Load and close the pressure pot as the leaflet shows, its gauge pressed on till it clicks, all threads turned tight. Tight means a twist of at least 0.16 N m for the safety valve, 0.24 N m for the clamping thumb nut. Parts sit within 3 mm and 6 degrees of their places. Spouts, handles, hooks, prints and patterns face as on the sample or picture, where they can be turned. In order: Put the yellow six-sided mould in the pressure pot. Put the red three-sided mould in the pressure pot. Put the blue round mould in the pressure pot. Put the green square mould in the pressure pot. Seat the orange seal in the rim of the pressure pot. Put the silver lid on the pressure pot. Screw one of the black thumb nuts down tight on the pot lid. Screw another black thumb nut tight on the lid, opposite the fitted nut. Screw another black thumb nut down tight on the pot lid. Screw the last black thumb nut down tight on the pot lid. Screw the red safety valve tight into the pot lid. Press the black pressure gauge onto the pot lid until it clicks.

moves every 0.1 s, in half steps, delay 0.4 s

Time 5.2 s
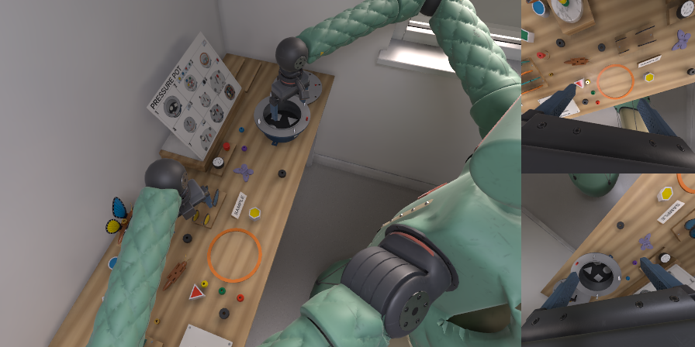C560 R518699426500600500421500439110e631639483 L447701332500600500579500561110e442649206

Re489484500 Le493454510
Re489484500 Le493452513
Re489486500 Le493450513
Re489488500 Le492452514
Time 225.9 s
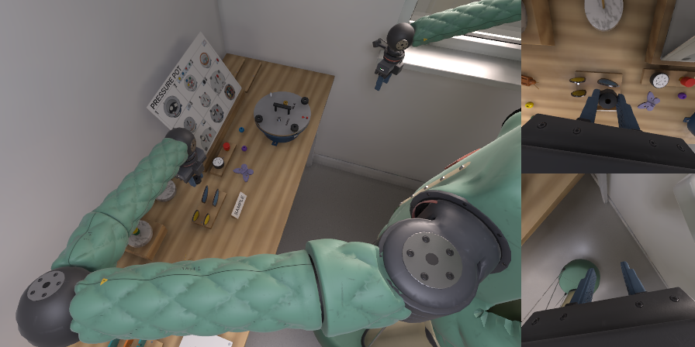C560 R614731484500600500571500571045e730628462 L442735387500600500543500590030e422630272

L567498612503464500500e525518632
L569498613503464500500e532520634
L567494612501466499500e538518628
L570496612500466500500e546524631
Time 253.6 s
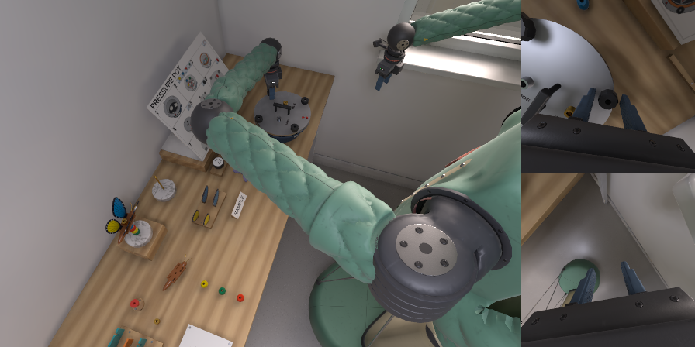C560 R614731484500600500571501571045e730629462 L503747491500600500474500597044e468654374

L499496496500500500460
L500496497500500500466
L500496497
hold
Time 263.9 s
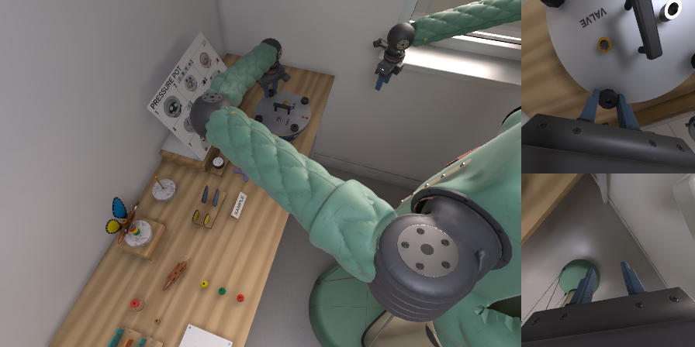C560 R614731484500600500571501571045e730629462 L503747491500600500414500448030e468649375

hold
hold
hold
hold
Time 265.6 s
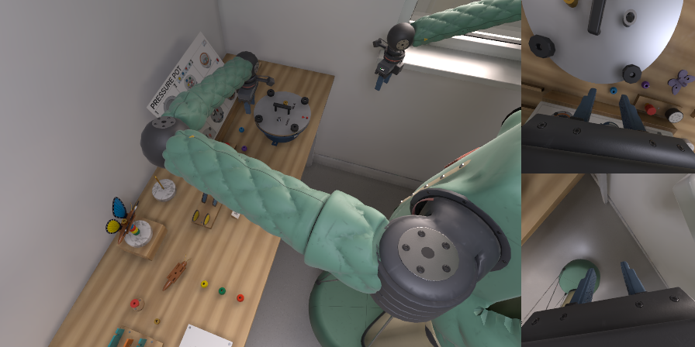C560 R614731484500600500571500571045e731629461 L479740462500600500492500400042e442642345

L436518422500396500500e476516435
L454544441500410500500e489530462
L475564468500432500500
L494562489500462500500
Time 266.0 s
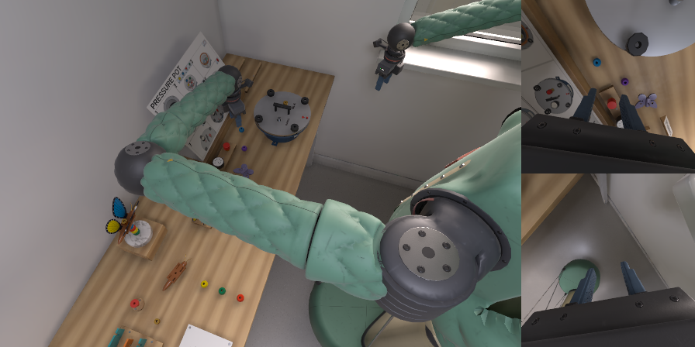C560 R614731484500600500571501571045e730629461 L465741445500600500566500425042e433642327

L499546496
L499524499
L499512496
L499502496
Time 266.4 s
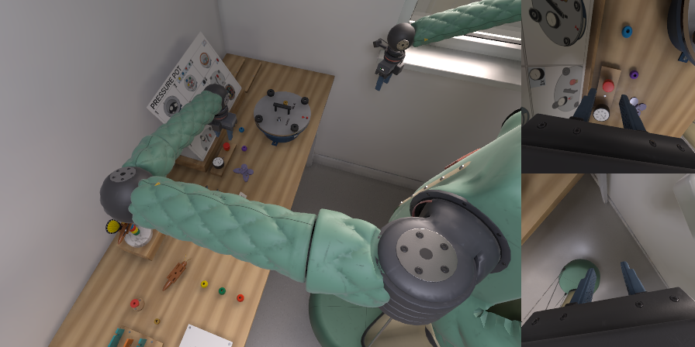C560 R614731483500600500571500571045e731629461 L456751435500600500597500474042e431648321

hold
hold
hold
hold
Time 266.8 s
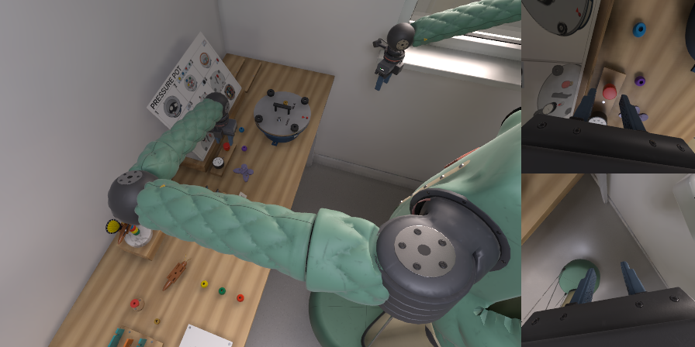C560 R614732484500600500571501571045e730629461 L456757435500600500597500477042e432650321

hold
hold
L501496499
hold
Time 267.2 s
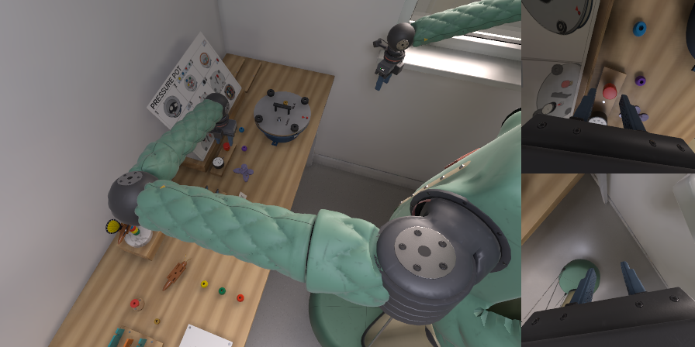C560 R614731484500600500571501571045e730629461 L456757435500600500597500476042e432650321

hold
hold
L501512496
L506526494
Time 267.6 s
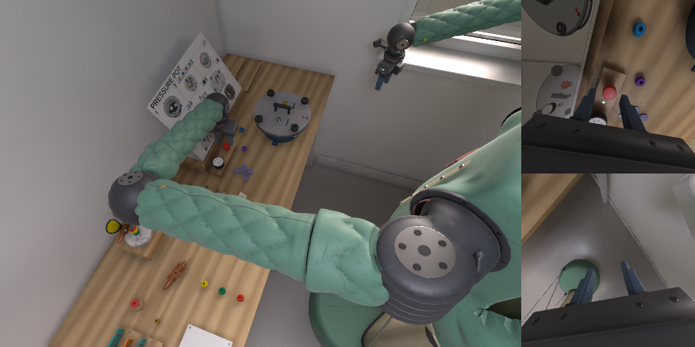C560 R614731484500600500571501571045e730629461 L456757436500600500597500476042e432650321

L506534494e513522521
L501528496
L500518497
hold
hold
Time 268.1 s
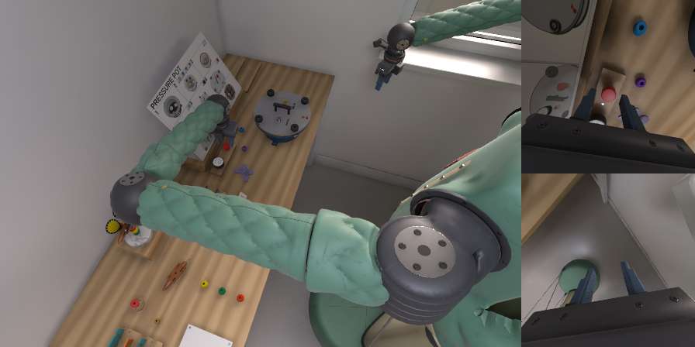C560 R614731484500600500571501571045e730629461 L457760435500600500597500476042e433653322

L500496497500500500460
L500496497500500500460
L500496497500500500460
hold
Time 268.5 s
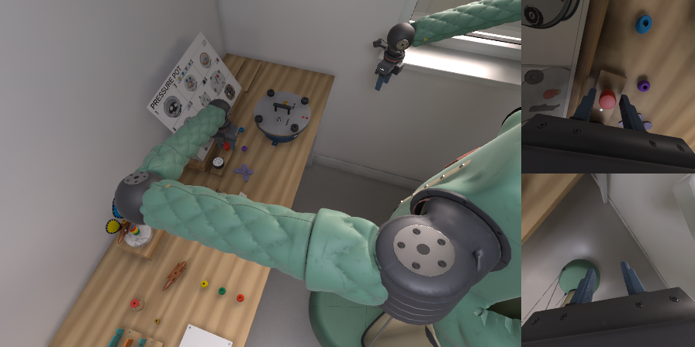C560 R614732484500600500571501571045e730629461 L457764435500600500597500476042e433654323

hold
hold
L500480497
L500458497500498500500
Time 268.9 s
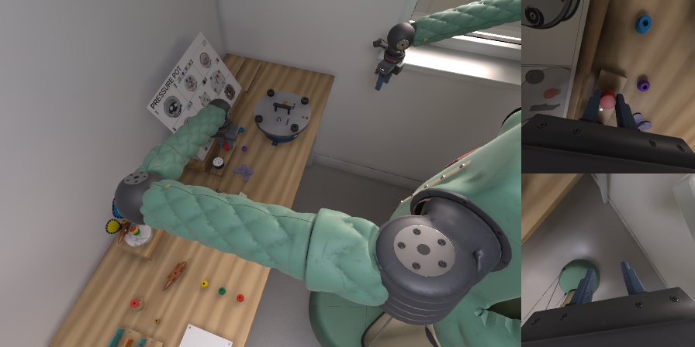C560 R614732484500600500571501571045e730629461 L457764435500600500597500476026e433654323

L501428499500486500500
L504406501500468500500e493462502
L512392517500446500500e499460518
L525392535500430497500e508464538
L542416560500416497500e522480566
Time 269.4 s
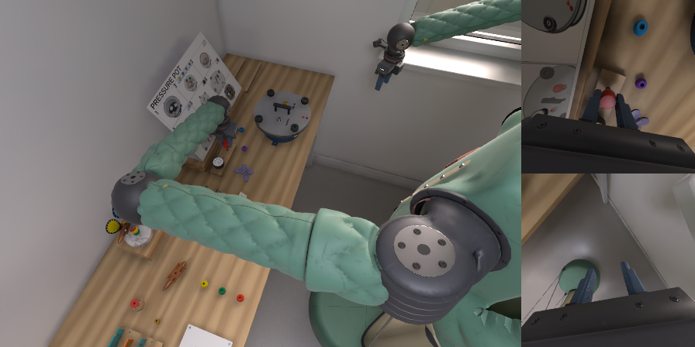C560 R614732484500600500571501571045e730629461 L457756435499600500598501480026e432650321

L555442581500406500500e537496591
L567470592500402500500e549514602
L574486593500400500500e556518604
L585496585500402500500e561520604
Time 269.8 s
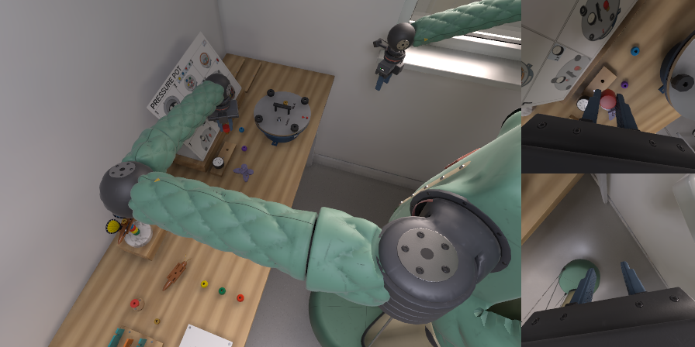C560 R615731483500600500571500571045e731629461 L462735443500600500596500529026e432641326

L596498573501404501500e564524598
L604496556501412501500e561524584
L613496545503416500500e559522577
L614496535503426500500e558522570
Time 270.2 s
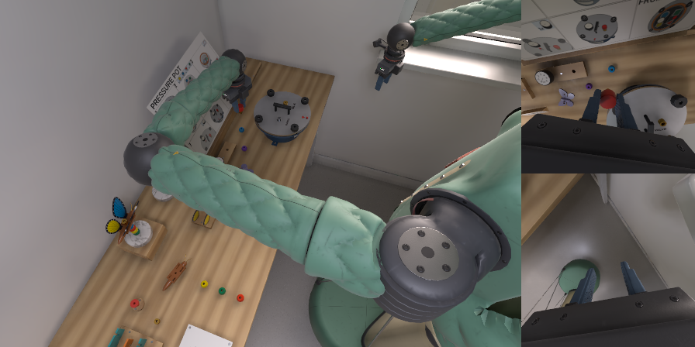C560 R614732484500600500571501571045e730629461 L478732463500600499553501585026e442643345

L615498528501434499500e559522568
L598500519500450500500
L579506515500462500500
L544514506500480500500
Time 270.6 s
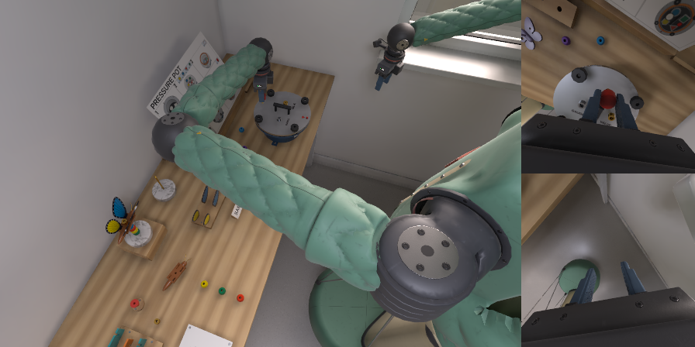C560 R614731484500600500571500571045e730629461 L501732474500600500495500600026e453646360

L518520501
L503516497501500499500
L501508496
L501502496
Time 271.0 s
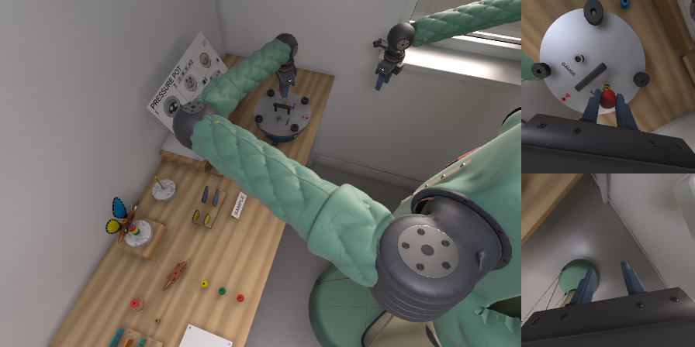C560 R615732484500600500571501571045e730629462 L518734478500600500467500594026e460649368

hold
L500498497
hold
hold
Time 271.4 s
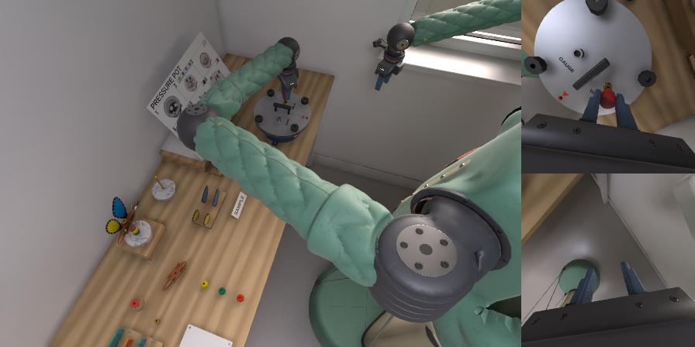C560 R614731484500600500571500571045e730629462 L519737478500600500467500594026e461651368

hold
L499496496
hold
hold
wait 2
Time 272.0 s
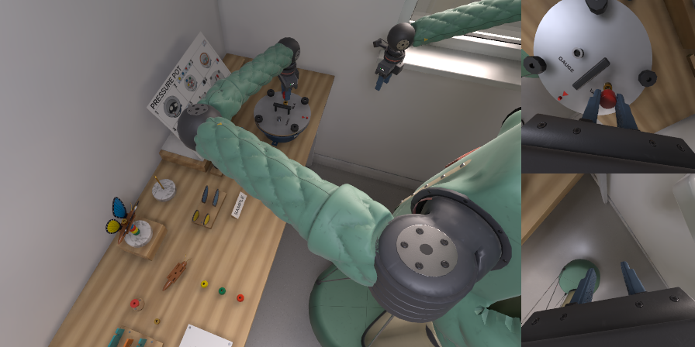C560 R614732484500600500571501571045e730629462 L518737478500600500467500594026e461651368

hold
L499496496
hold
hold
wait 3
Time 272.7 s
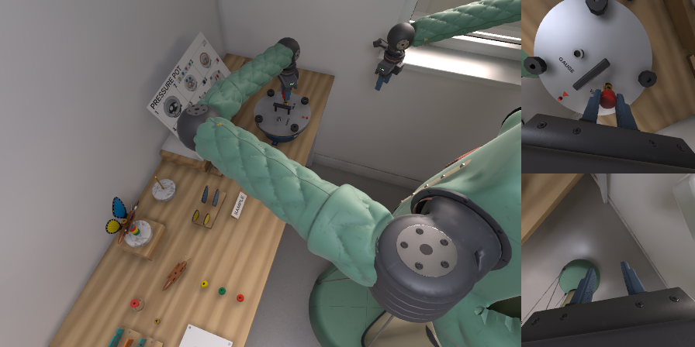C560 R614731484500600500571500571045e730629462 L518737478500600500467500594026e461651368

L503496497
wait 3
L500498497
L497502497
L497506497
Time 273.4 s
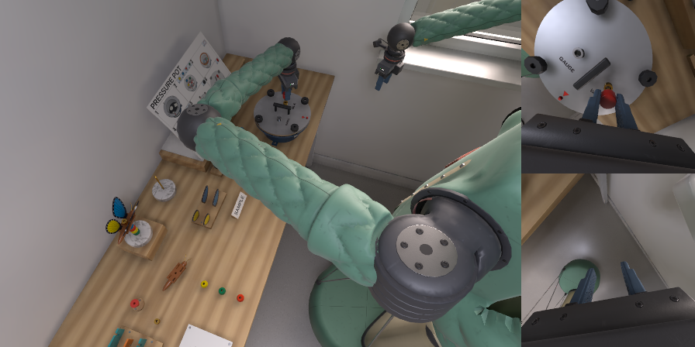C560 R614732484500600500571501571045e730629462 L519737478500600500467500594026e461651368

L499506496
L500506497
L500506497
hold
L500498497
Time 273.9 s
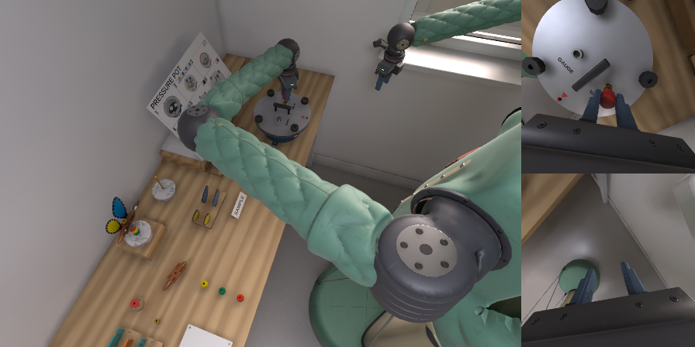C560 R614732484500600500571501571045e730629462 L518738478500600500467500594026e461652368

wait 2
L500498497500544500500e514496517
L500500500500590500500
L500500500500610500500e514496514
L500500500500612500500
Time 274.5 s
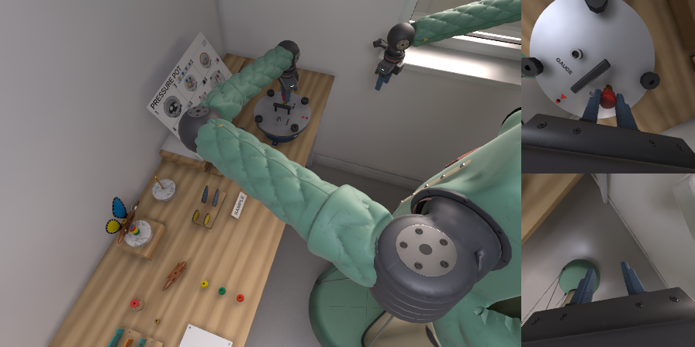C560 R614731484500600500571501571045e730629462 L518740478500600500467500594026e461653368

L500500500500610500500e514498514
L500500500500612500500
L501500499500612500500e513498512
L501500499500612500500
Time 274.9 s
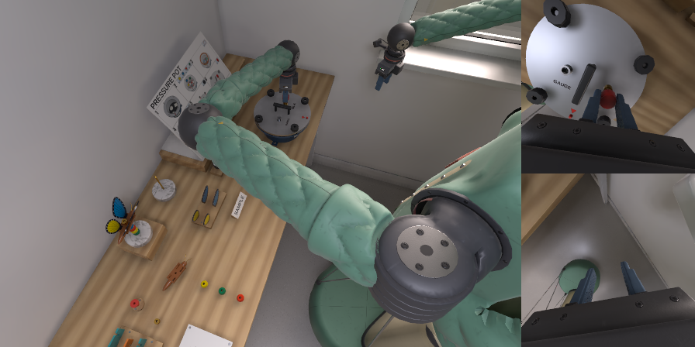C560 R614731484500600500571500571045e730629462 L518740478500600500528500596026e462650369

L501500499500612500500e514498514
L501500499500612500500
L501500499500610500500e514500514
L501500499500610500500
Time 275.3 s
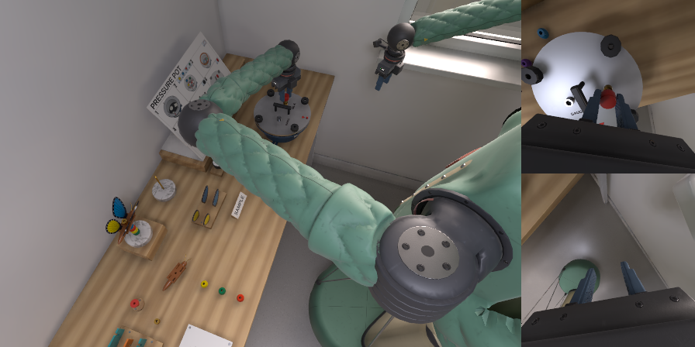C560 R614732484500600500571500571045e730629462 L518740478500600500589500546026e462648370

L501500499500612500500e514502514
L503500497501612499500
L503500497501610499500e513502512
L503500497500614500500
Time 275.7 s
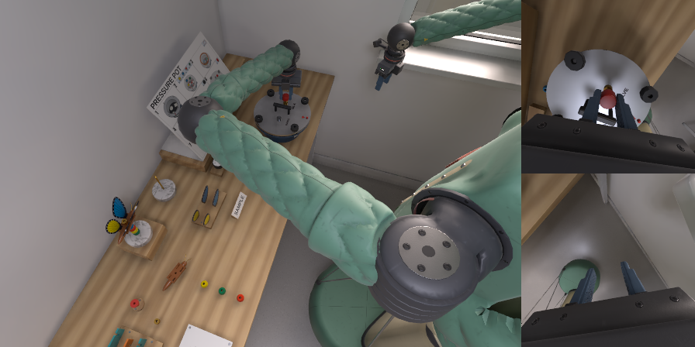C560 R614732484500600500571500571045e730629462 L519740478500600500595500467026e462646371

L503500497500610500500e514502514
L503500497501612499500
L503500497500612500500e511506508
L501500496500612500500
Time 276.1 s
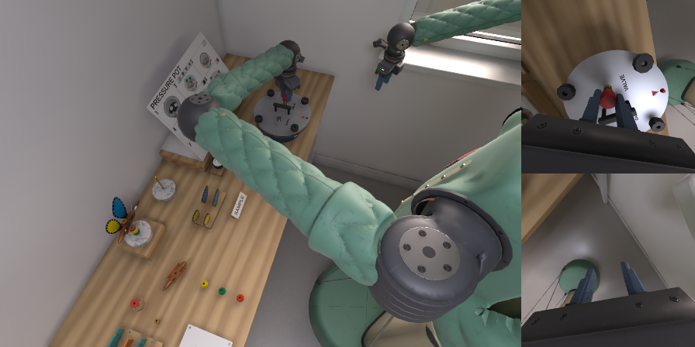C560 R614731484500600500571501571045e730629462 L519740478500600500542500409026e462644371

L500500497500612500500e513504512
L500500497500612500500
L500500497500614500500e513504512
L500500497500614500500
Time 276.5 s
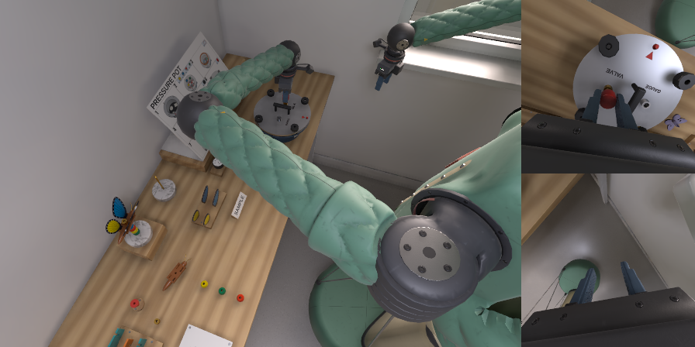C560 R614731484500600500571501571045e730629462 L519740478500600500462500407026e462643371

L500500497500610500500e514508514
L500500497500602500500
L500500497500566500500
hold
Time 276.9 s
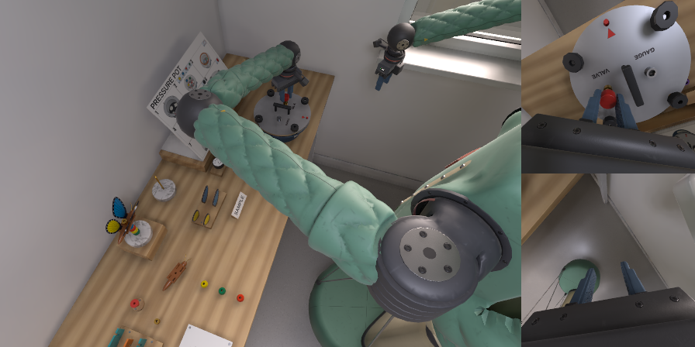C560 R615731484500600500571501571045e730629462 L519740477500600500407500464026e462642371

hold
hold
L500496497500500500500
hold
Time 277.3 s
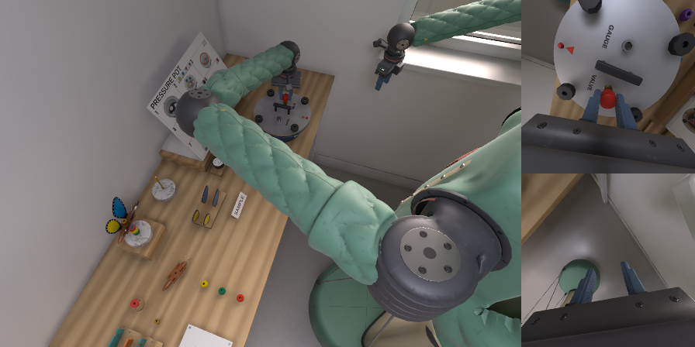C560 R614732484500600500571501571045e730629462 L519740477500600500403500523026e462642371

hold
hold
L500496497500500500514
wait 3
L500498497500482500500
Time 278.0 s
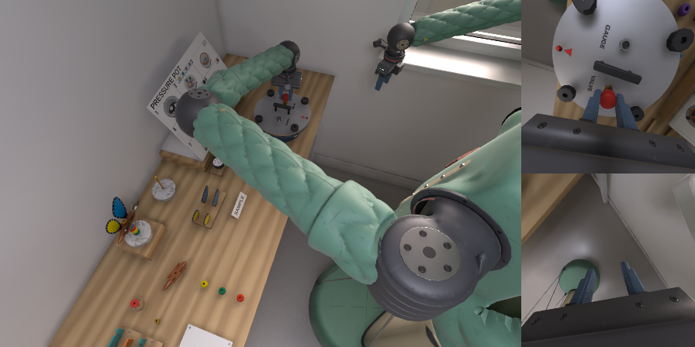C560 R614731484500600500571501571045e730629461 L519740477500600500403500523026e462642371

L500500497500440500500
L501500499500406500500e514516511
L501500499500392500500
L501498499500390500500e513510510
